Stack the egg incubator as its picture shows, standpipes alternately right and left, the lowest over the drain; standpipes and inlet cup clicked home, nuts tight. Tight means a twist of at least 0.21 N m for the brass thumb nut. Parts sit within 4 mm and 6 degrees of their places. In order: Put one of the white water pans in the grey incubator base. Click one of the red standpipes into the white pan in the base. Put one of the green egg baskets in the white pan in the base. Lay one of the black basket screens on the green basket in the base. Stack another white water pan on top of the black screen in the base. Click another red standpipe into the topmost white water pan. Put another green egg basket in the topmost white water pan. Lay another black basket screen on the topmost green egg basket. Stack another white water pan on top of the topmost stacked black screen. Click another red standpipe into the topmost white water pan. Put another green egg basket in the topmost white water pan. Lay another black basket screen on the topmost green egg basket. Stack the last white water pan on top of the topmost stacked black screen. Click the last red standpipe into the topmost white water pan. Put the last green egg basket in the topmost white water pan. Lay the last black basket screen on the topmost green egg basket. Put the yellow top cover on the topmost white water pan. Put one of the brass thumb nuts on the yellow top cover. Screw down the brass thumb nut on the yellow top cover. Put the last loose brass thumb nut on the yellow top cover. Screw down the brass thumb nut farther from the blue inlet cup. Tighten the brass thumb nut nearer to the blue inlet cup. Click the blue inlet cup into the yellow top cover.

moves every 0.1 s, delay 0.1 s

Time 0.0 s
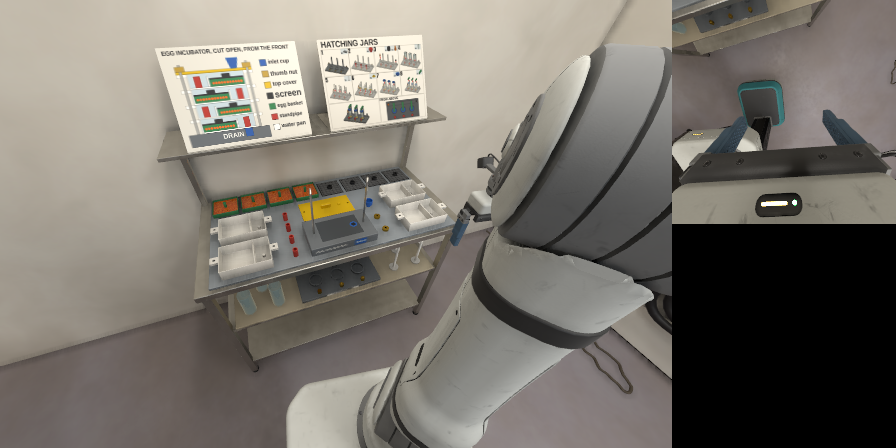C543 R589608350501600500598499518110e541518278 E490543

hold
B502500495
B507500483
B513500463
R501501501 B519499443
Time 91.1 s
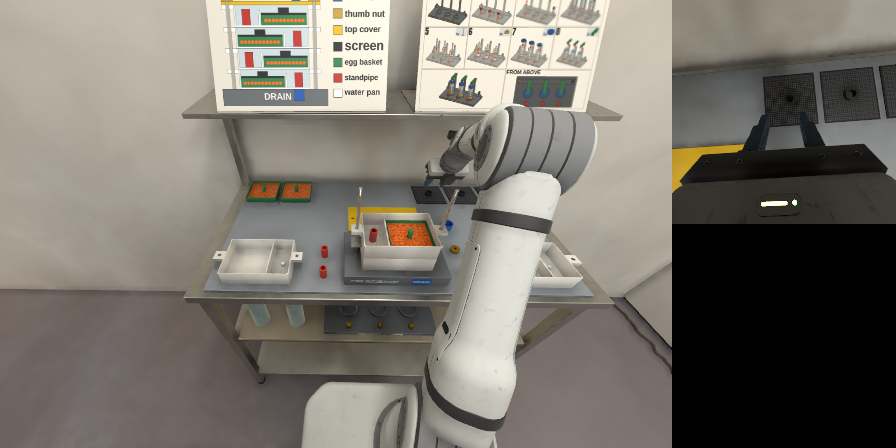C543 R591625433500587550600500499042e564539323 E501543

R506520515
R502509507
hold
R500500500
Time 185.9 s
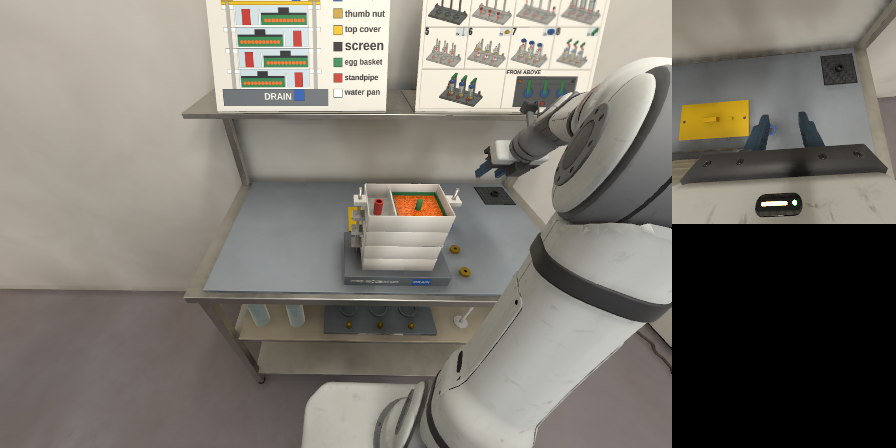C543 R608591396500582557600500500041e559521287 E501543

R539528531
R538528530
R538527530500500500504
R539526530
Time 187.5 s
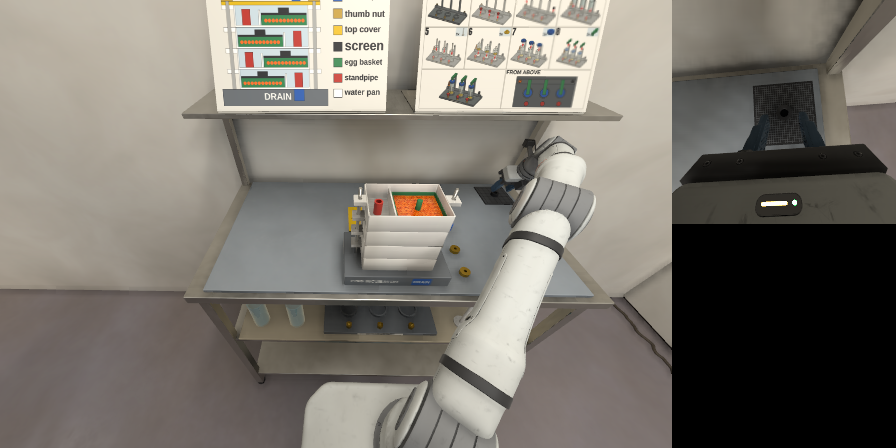C543 R654631437501587550600500499042e598571334 E501543

hold
hold
hold
R500506504
R500511509
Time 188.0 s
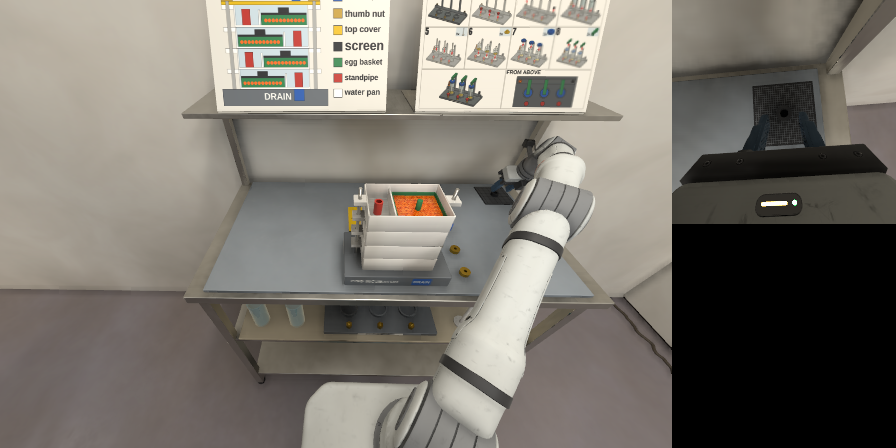C543 R654631437501586550600500499042e598572335 E501543

R500516511
R500513509
R500509506
R500506503
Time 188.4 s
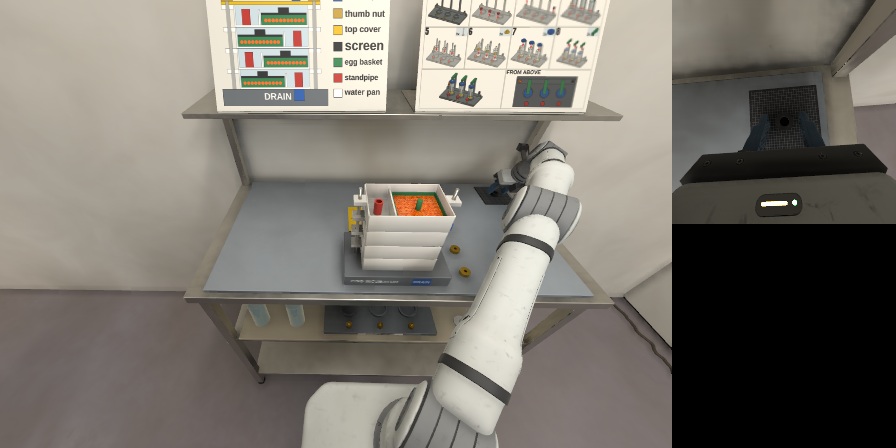C543 R654637441501587550600500499042e599578338 E501543

hold
R500500500
hold
R500500500500500500460
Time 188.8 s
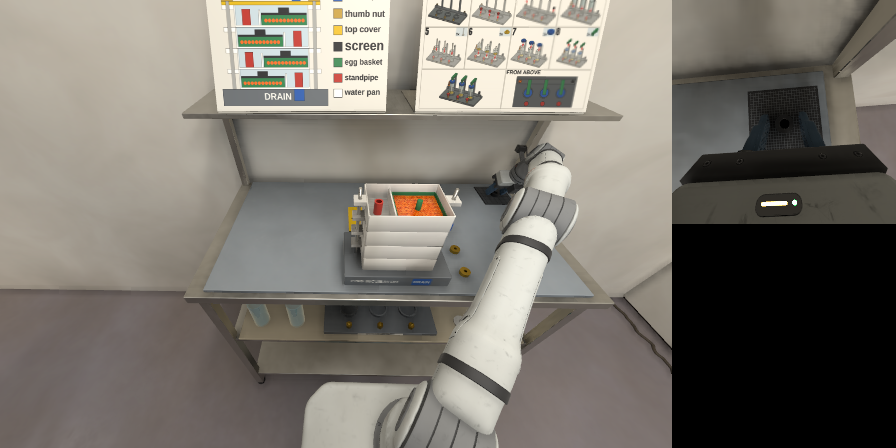C543 R654637441501587550600500499042e599578338 E501543

R500500500500500500460
R500499500500500500460
hold
R500500499500500500467
hold
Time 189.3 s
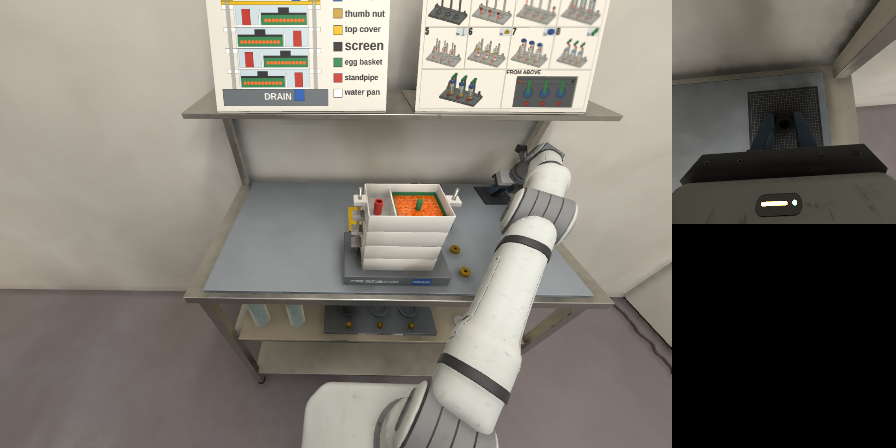C543 R654637441501587550600500499026e599578338 E501543

hold
R500500500
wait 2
R497485498501500500500
R494470496503500500500
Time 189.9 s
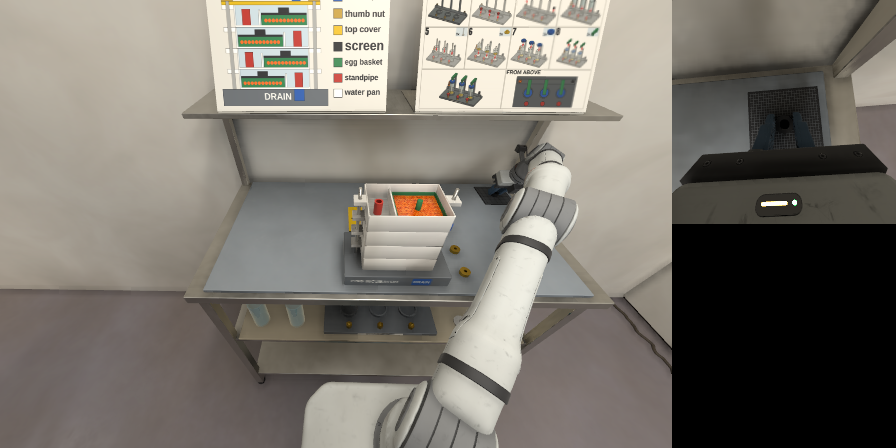C543 R654636441500586550600500499025e598577337 E501543

R487462490505500500500
R484470486505500500500
R487483489
hold
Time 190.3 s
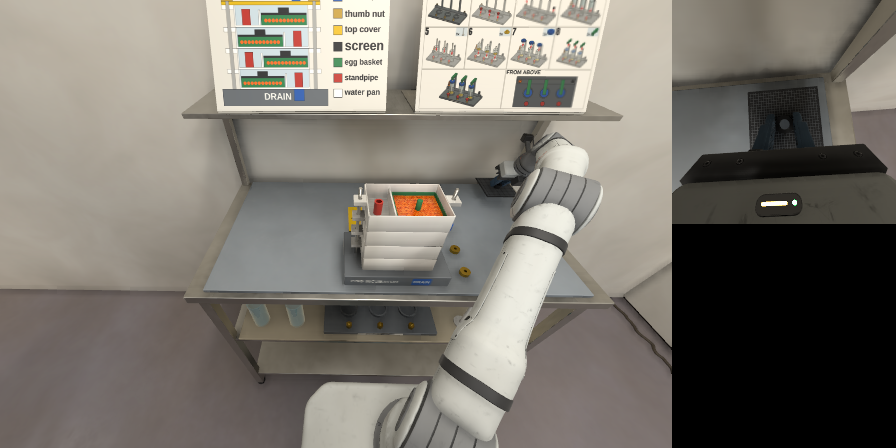C543 R649624437501583556600500499025e594562331 E501543

hold
R500500500
R498496498
R488487490502500500500
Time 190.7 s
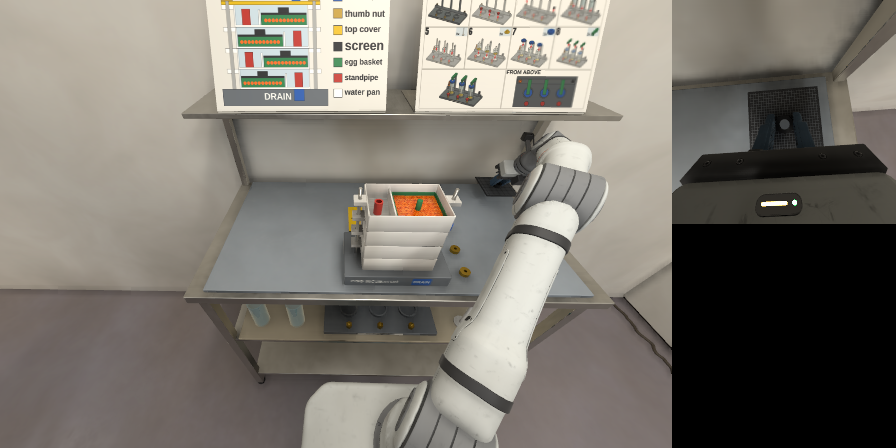C543 R648624437501583555600500499025e593562331 E501543

R475476480504500500500
R465467472504500500500
R462468469503500500500
R461471469
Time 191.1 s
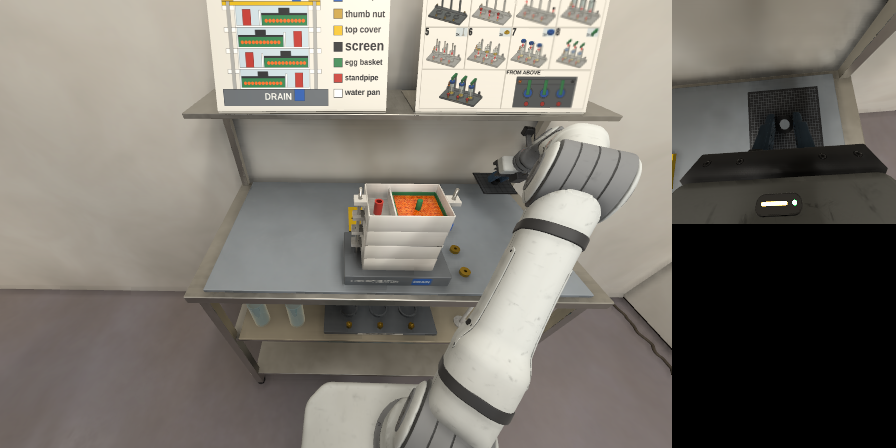C543 R636613427501580560600500499025e583544319 E501543

R460471468501500500500
R459470468
R459472469
R458472469498499501500
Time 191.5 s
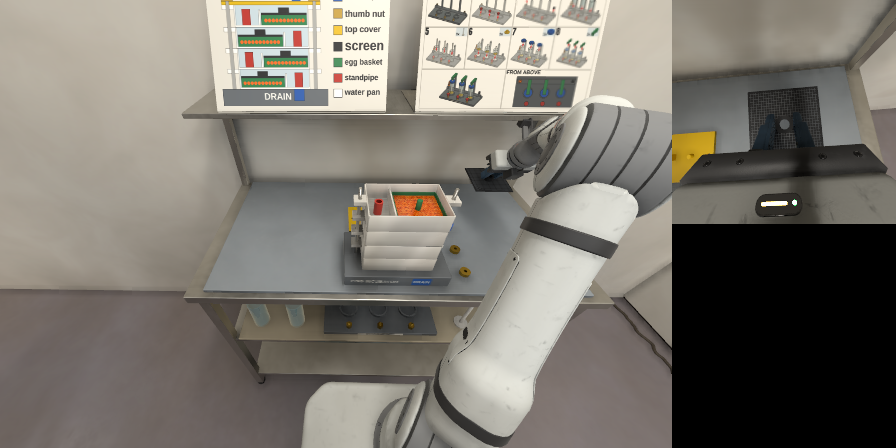C543 R619602414501579561600499499025e570530304 E501543

R459472469497499500500
R459471470497499500500
R458471470497500500500
R459470470496500501500
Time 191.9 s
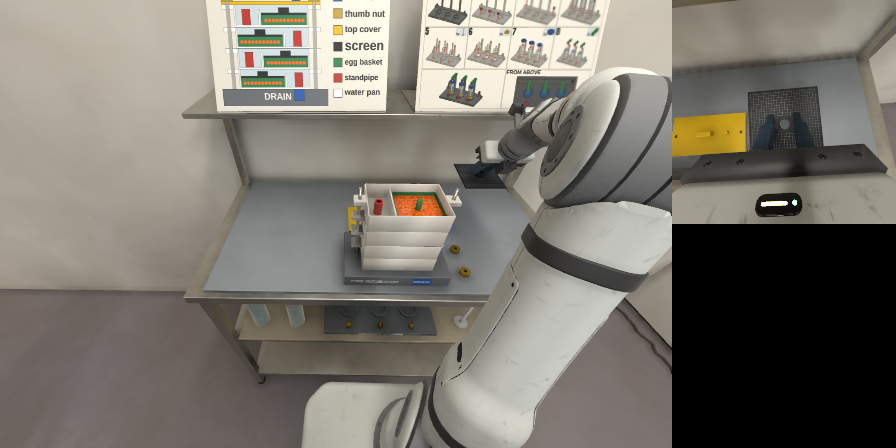C543 R603590402501581559600499499025e558522289 E501543

R459470470496500501500
R459470471496499500500
R459470470496499500500
R458471470496500501500
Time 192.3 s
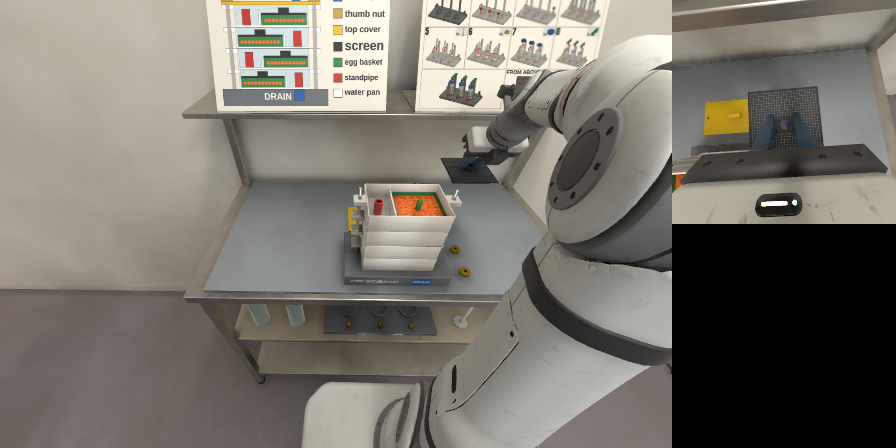C543 R586578389501584555600499500025e548518273 E501543

R458472469496500501500
R457474468496500500500
R457477468497499500500
R457485467
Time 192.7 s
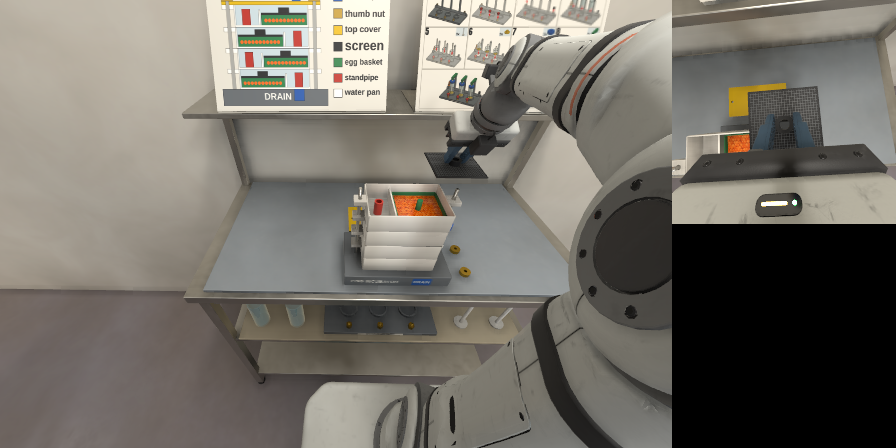C543 R569568376501586551600499500025e542517258 E501543

R459496467498500501500
R466510471
R475522479
R486531488500500500500
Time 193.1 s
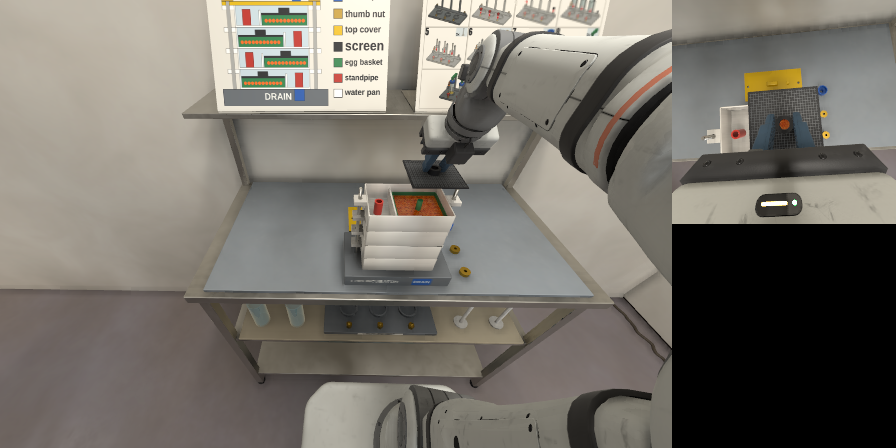C543 R555571365501587550600500499025e541519244 E501543

R493531494
R498522498
R499510500
hold
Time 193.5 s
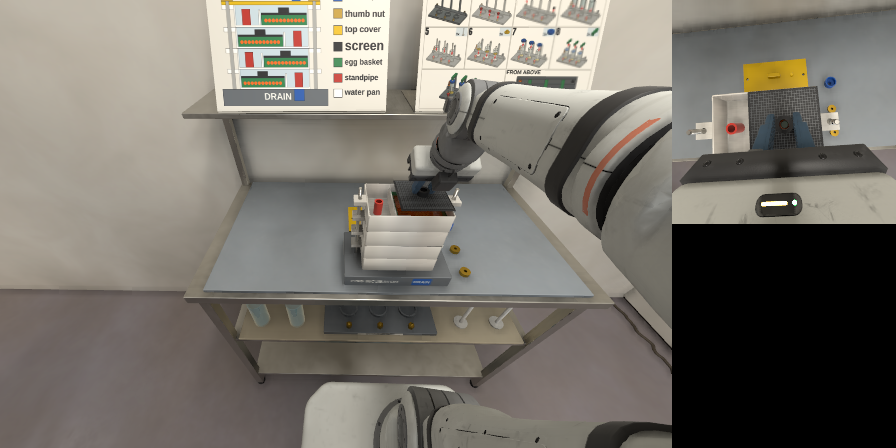C543 R553580363501587550600500499025e541519242 E501543

hold
hold
R500500500
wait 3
R500502499
R500505499
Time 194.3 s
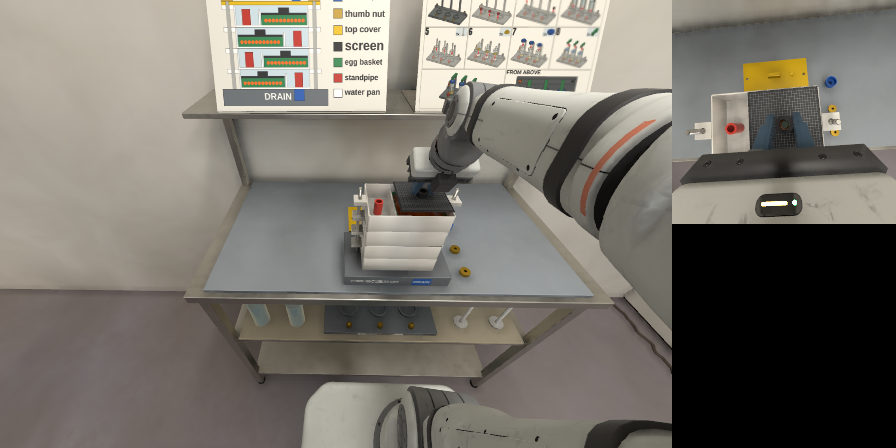C543 R553581363501587550600500499025e541520242 E501543

R500508499501500500500
R500510500
R500511499
R500511500
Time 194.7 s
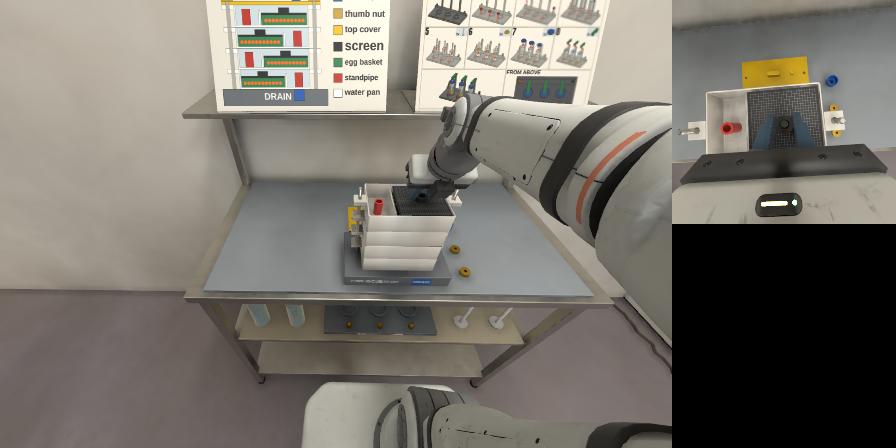C543 R553585363501586551600500500025e541519242 E501543

R500509500
hold
hold
hold
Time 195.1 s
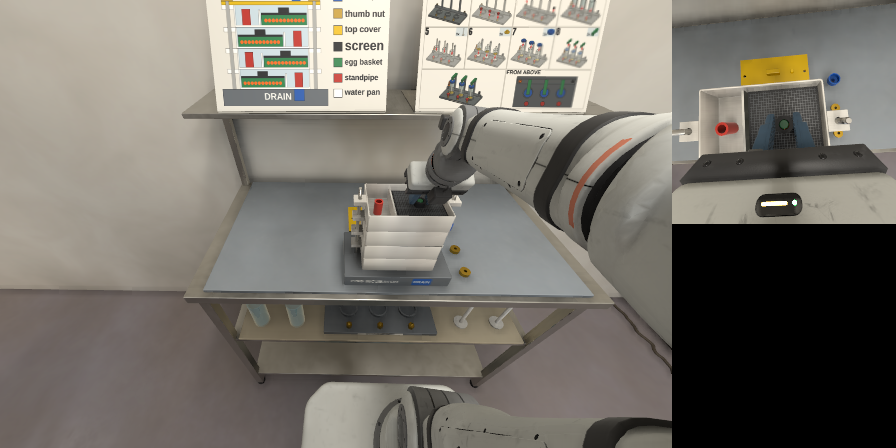C543 R553587363501586551600500499025e542519243 E501543

R500500500
hold
hold
R500500500500500500514
R500500500500500500510
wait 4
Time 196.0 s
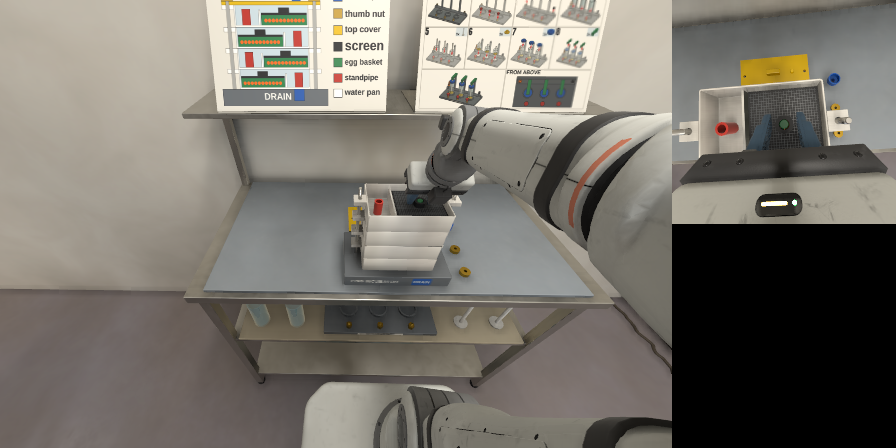C543 R553587363501586551600500500035e542519243 E501543

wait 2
R500486497
R500473495499500500503
R499469501
R497477512498499500507
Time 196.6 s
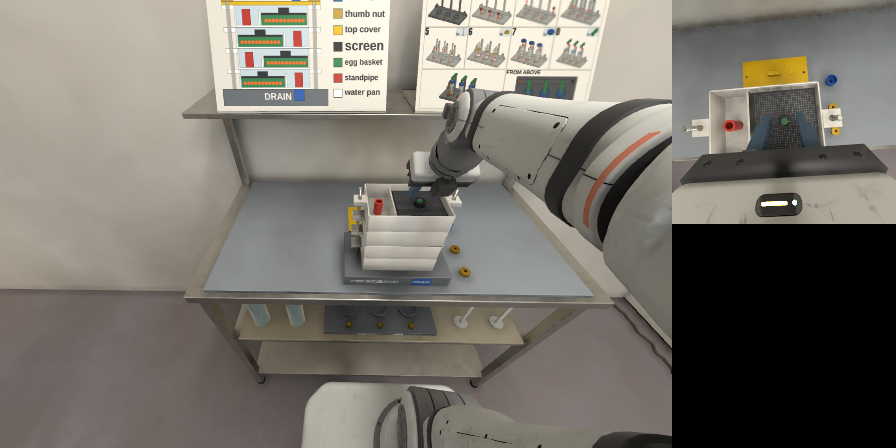C543 R553579362501586550600500499038e541520242 E501543

R494487529498499500500
R492495542498500500505
R491503551500501500500
R490509554502500500505
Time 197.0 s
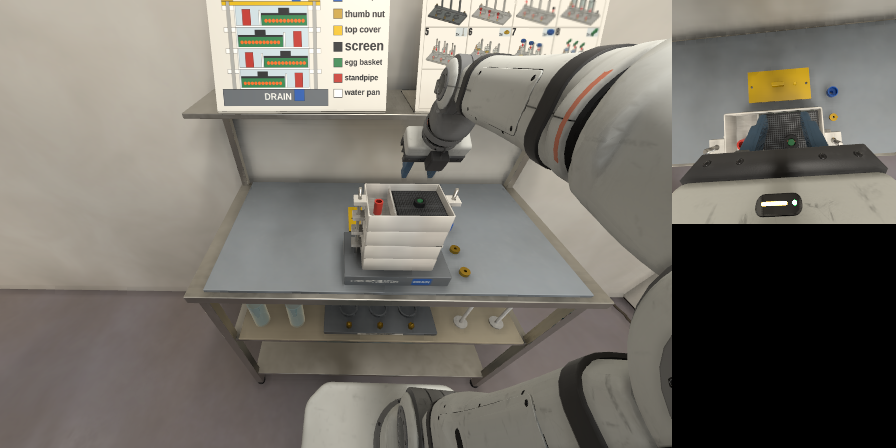C543 R550576377501588548600500500047e544517257 E501543

R491514553504500500500
R491518552505500500504
R491522551505500500500
R491525549505500500505
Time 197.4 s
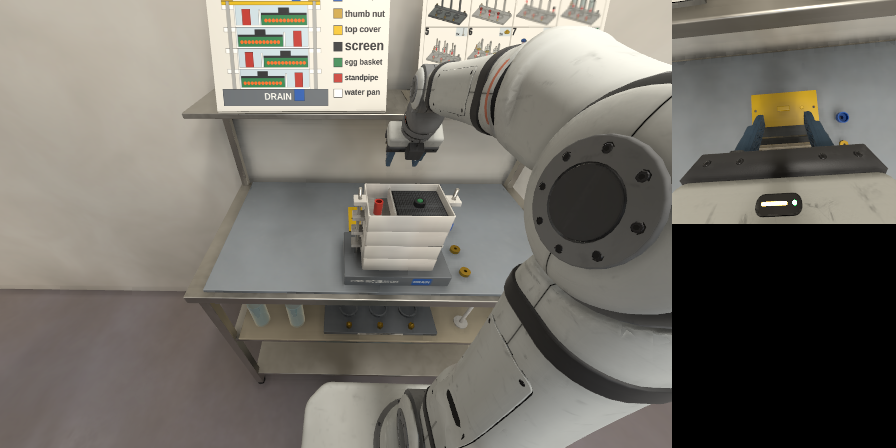C543 R547581396501586552600499499056e544518271 E501543

R493529546
R494532542
R495535535499500500500
R495536527498500500500
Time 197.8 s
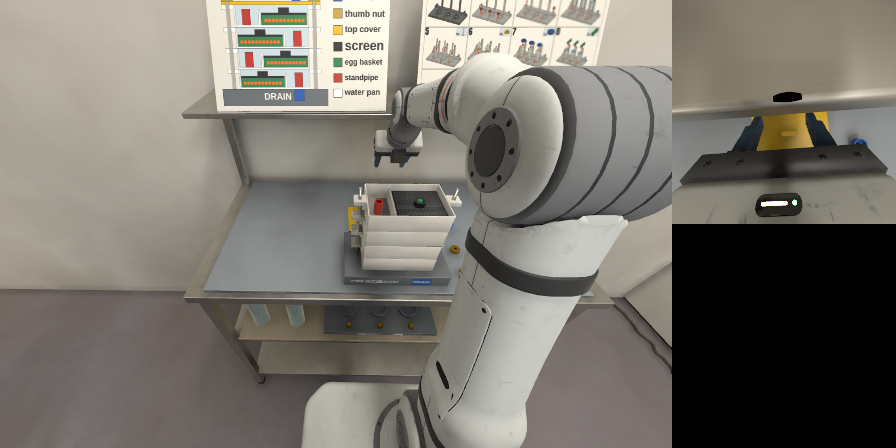C543 R543595415501584554600499499061e544522294 E501543

R497538520495500500500
R498541513492500500504
R500546505488500501500
R501548496485500501500
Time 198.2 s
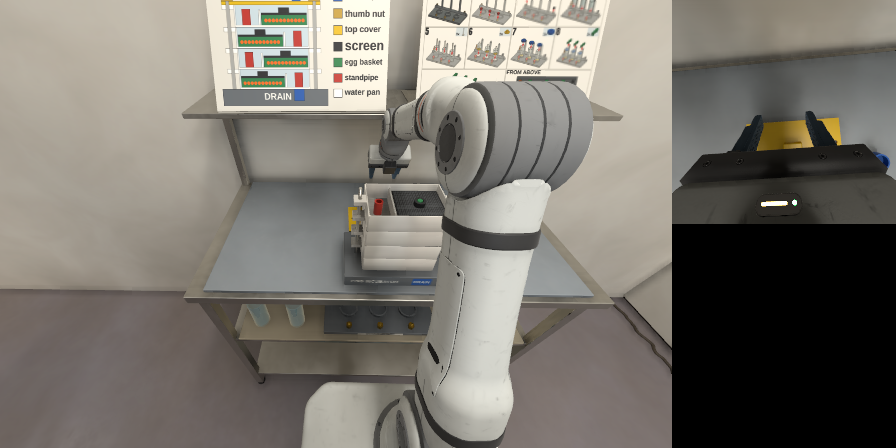C543 R542612421500590544600500499065e543528309 E501543

R503541485483500500497
R504533476481500500500
R505522470481500500500
R505515470481500501500
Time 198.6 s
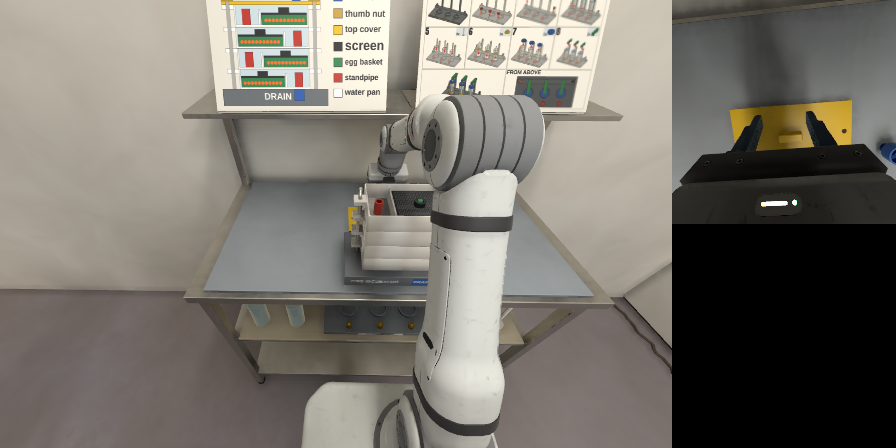C543 R544626413500598520600500499062e544533317 E501543

R503512474483500500500
R502511481487500500500
R501508489492500500500
R501503495496500500500
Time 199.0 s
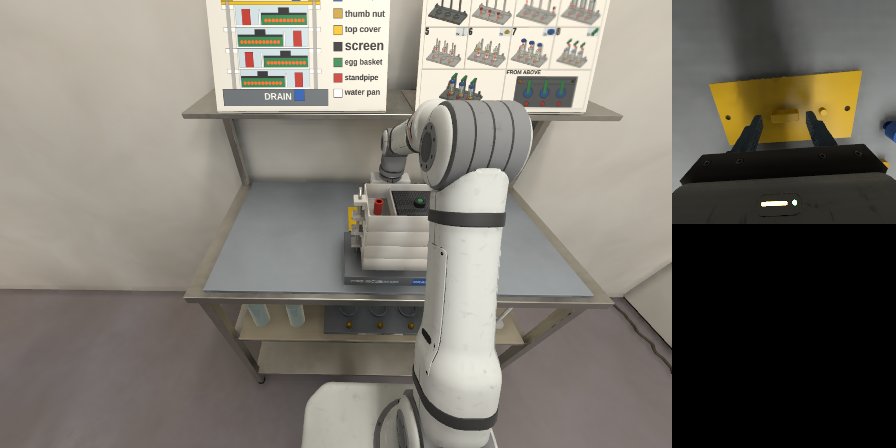C543 R545631405500600502600500499062e544535320 E501543

hold
R500500500
hold
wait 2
R500512500
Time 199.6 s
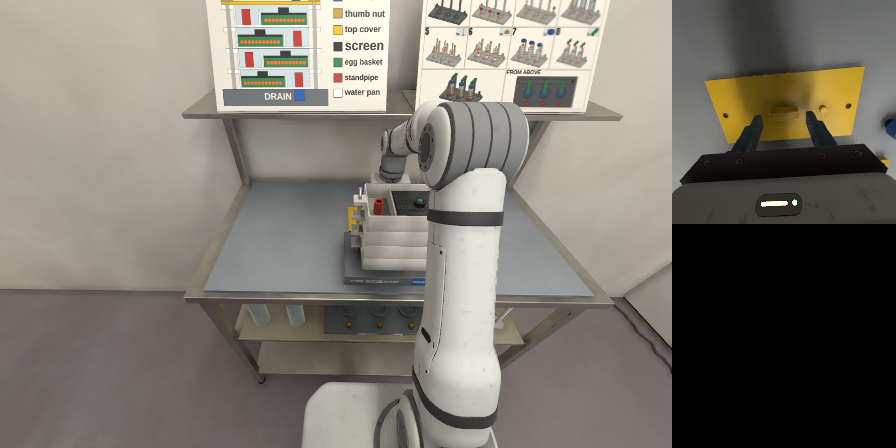C543 R545631405500600500600500499062e544535320 E501543

R500522500
R501521500
R501509500
R500501500
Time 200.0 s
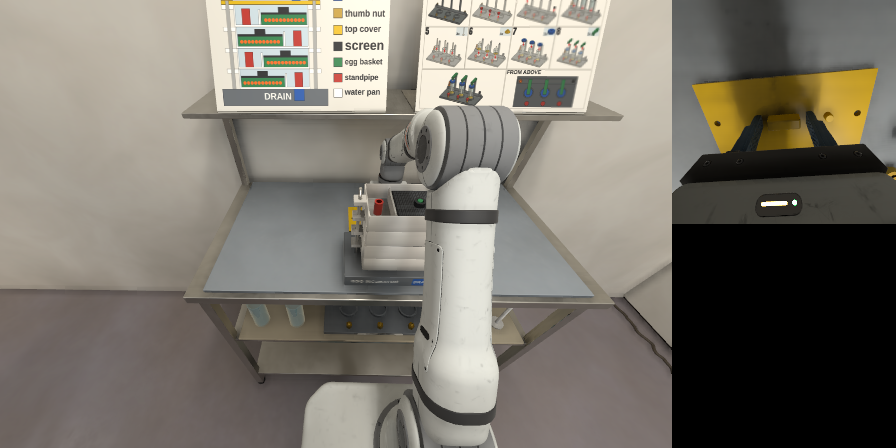C543 R545638405500600500600500499062e544537323 E501543

hold
R500500500500500500460
R500500500500500500460
R500500500500500500460
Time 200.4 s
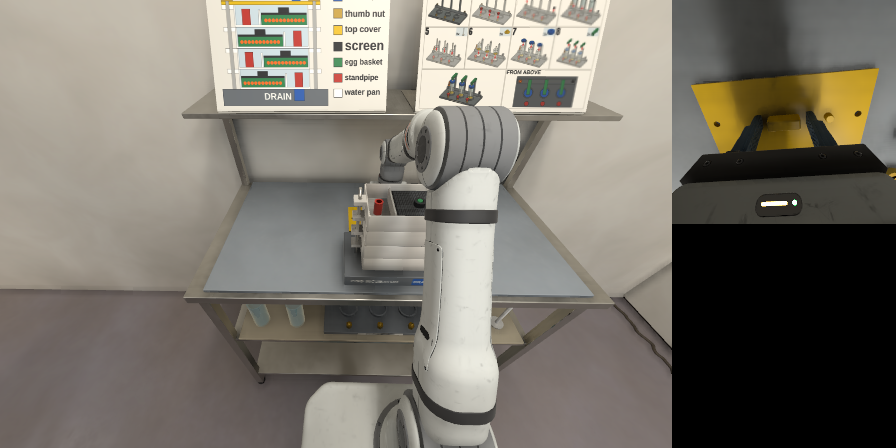C543 R545638405500600500600500499060e544537323 E501543

R500500500500500500460
R500500499500500500460
R500500499500500500490
R500500500500500500490
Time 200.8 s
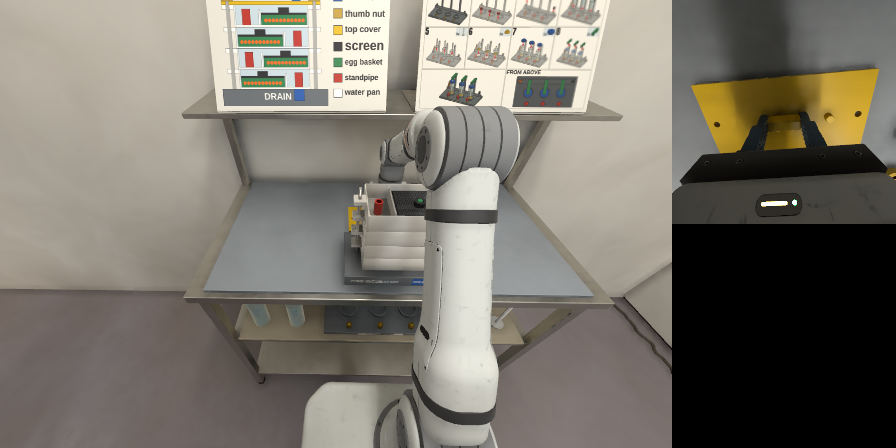C543 R545638405500600500600500499045e544537323 E501543

R500500500500500500490
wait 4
R499490501501500500500
R495482503502499500500
R484481509505499500500
R472487514508500500500
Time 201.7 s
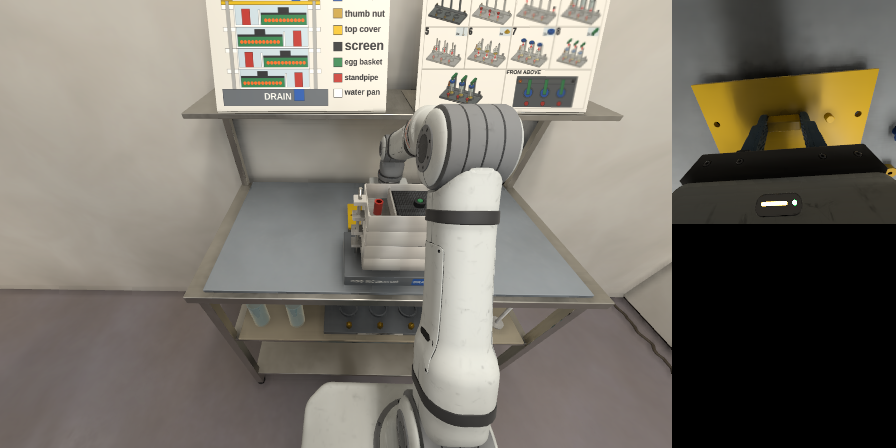C543 R543633407500600503600500500045e543535321 E501543

R464492518510500500500
R464493516510500500500
R476495510
R490497504503500500500
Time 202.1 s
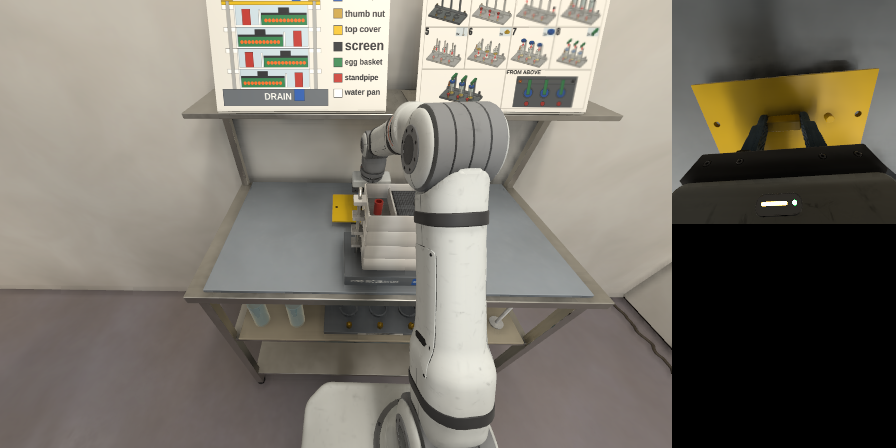C543 R530631413501599515600500500045e538535320 E501543

hold
hold
hold
hold
R485493502503500500500
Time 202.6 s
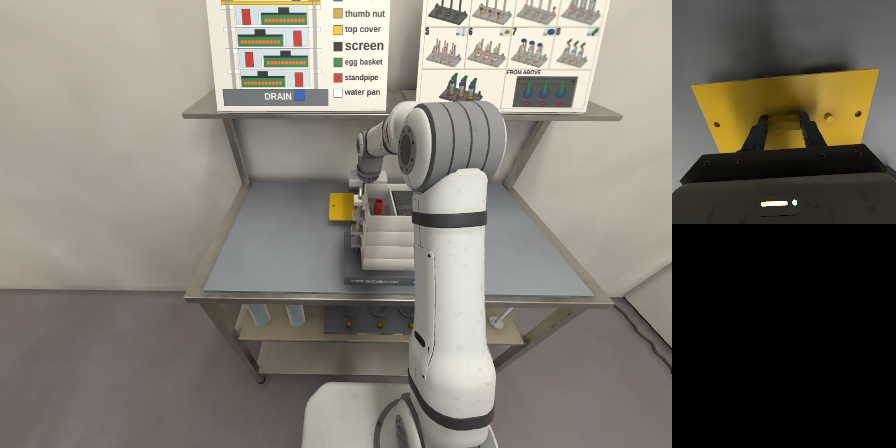C543 R529630413500599516600500500045e538535319 E501543

R470485503507500500500
R463473498509500500500
R469464491509500500500
R479455485509499500500
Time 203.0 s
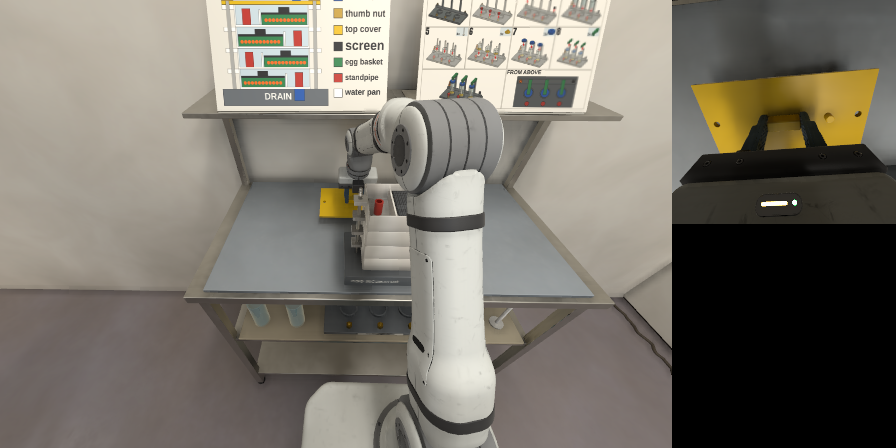C543 R518623413500597525600500500045e534531312 E501543

R487451482508499500500
R498449481506500500500
R506449483505500500500
R515450485504500500500
